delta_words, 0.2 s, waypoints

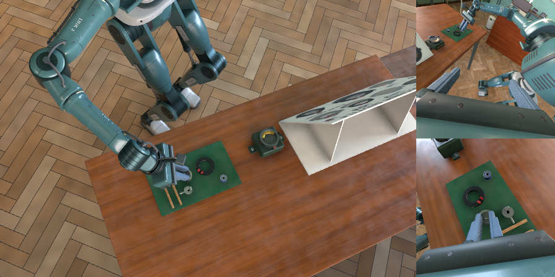R -17 1029 365, 57 82 8, 14 0 -99, 16. L 255 776 883, -68 54 -49, -66 -18 73, 110. Base. Camera 1918, 5 91 42, 100 -5 0

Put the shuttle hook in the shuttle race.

R right 0 close 16 B500500500
